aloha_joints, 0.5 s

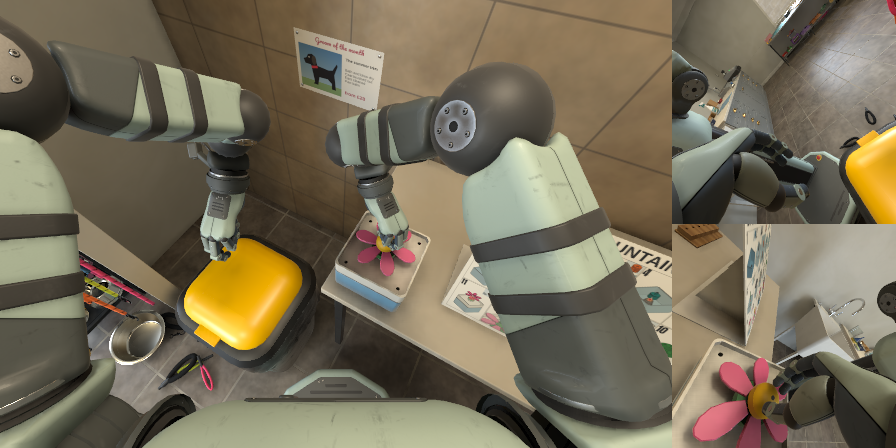R joints 122 -14 27 81 56 -72 132, 430 -109 178, 0 0 -100, -86 -51 0, 19, tips 13 23 105, 20 55 105, 5 55 105, -8 34 56. L joints 131 9 33 99 68 -65 134, 388 200 230, 1 0 -100, 96 -28 1, 34, tips 12 -16 105, 20 -63 105, 6 -63 105, -9 -34 55. Torso joints 782. Base. Head 0 57. Camera 125 1 702, 54 0 -84, 0 -100 0
[2.291, 0.154, 0.582, 1.719, 1.188, -1.143, 2.342, 0.42, 0.012, -0.016, 0.105, 0.020, -0.063, 0.105, 0.006, -0.063, 0.105, -0.009, -0.034, 0.055, 2.132, -0.246, 0.475, 1.415, 0.975, -1.248, 2.298, 0.24, 0.013, 0.023, 0.105, 0.020, 0.055, 0.105, 0.005, 0.055, 0.105, -0.008, 0.034, 0.056, 0.782, 0.000, 0.000, 0.000, -0.001, 0.998]

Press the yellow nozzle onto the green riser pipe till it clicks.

[2.290, 0.151, 0.580, 1.715, 1.188, -1.145, 2.340, 0.42, 0.012, -0.016, 0.105, 0.020, -0.063, 0.105, 0.006, -0.062, 0.105, -0.009, -0.034, 0.055, 2.111, -0.236, 0.476, 1.404, 0.971, -1.237, 2.305, 0.19, 0.013, 0.025, 0.104, 0.020, 0.054, 0.105, 0.005, 0.053, 0.105, -0.009, 0.034, 0.056, 0.782, 0.000, 0.000, 0.000, -0.003, 0.997]
